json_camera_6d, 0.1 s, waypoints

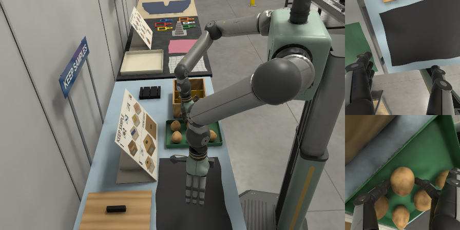R 108 45 1603, 21 85 49, 78 15 -60, 51, tips 0 -36 145, 23 100 132, 0 33 146, -23 99 132. L 93 247 1028, 6 79 60, 23 -60 77, 126, tips 0 76 145, 23 -74 147, 0 -74 147, -23 -74 147. Base. Camera 1052, -5 -80 -60
{"right": {"position": [0.108, 0.045, 1.603], "rotation": [0.583, -0.513, 0.630, 0.784, 0.150, -0.603], "gripper": 0.051, "thumb": [0.000, -0.036, 0.145], "index": [0.023, 0.100, 0.132], "middle": [0.000, 0.033, 0.146], "ring": [-0.023, 0.099, 0.132]}, "left": {"position": [0.093, 0.247, 1.028], "rotation": [-0.972, -0.094, 0.216, 0.229, -0.600, 0.767], "gripper": 0.126, "thumb": [0.000, 0.076, 0.145], "index": [0.023, -0.074, 0.147], "middle": [0.000, -0.074, 0.147], "ring": [-0.023, -0.074, 0.147]}, "base": [0.000, 0.000, 0.000]}

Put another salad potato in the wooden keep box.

{"right": {"position": [0.108, 0.045, 1.603], "rotation": [0.595, -0.506, 0.625, 0.775, 0.154, -0.613], "gripper": 0.034, "thumb": [0.000, -0.010, 0.137], "index": [0.023, 0.097, 0.134], "middle": [0.000, -0.005, 0.131], "ring": [-0.023, 0.097, 0.134]}, "left": {"position": [0.093, 0.247, 1.028], "rotation": [-0.972, -0.095, 0.215, 0.229, -0.599, 0.767], "gripper": 0.126, "thumb": [0.000, 0.076, 0.145], "index": [0.023, -0.074, 0.147], "middle": [0.000, -0.074, 0.147], "ring": [-0.023, -0.074, 0.147]}, "base": [0.000, 0.000, -0.001]}
